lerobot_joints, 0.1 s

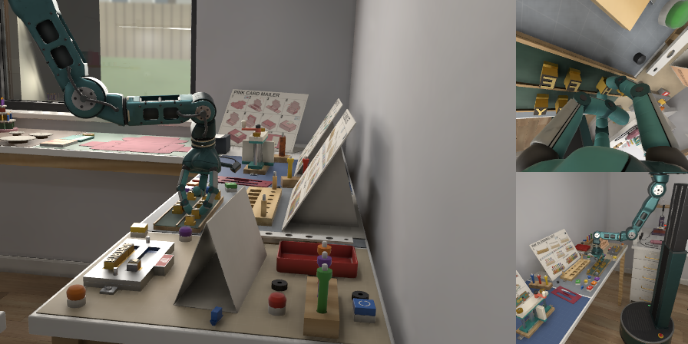R joints 5 19 75 14 -89 108, 473 -67 34, -16 -39 -91, -35 -84 42, 26, tips 0 30 107, 14 8 154, -15 9 155. Torso joints 831. Base. Camera 282 -1251 372, 27 94 -20, 96 -27 4
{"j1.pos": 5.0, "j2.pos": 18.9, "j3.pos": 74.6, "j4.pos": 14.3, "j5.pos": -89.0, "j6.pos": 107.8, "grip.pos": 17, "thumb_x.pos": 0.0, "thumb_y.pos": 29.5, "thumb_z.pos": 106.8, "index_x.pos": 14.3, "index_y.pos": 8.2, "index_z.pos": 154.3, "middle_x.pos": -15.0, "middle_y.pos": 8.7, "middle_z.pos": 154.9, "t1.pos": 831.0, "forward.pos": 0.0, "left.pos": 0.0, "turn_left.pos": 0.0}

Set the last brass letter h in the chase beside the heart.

{"j1.pos": 5.8, "j2.pos": 18.3, "j3.pos": 79.0, "j4.pos": 14.4, "j5.pos": -92.7, "j6.pos": 107.9, "grip.pos": 7, "thumb_x.pos": 0.0, "thumb_y.pos": 29.7, "thumb_z.pos": 106.1, "index_x.pos": -0.2, "index_y.pos": -0.5, "index_z.pos": 146.6, "middle_x.pos": -4.2, "middle_y.pos": 2.6, "middle_z.pos": 150.3, "t1.pos": 831.0, "forward.pos": 0.0, "left.pos": 0.0, "turn_left.pos": 0.0}
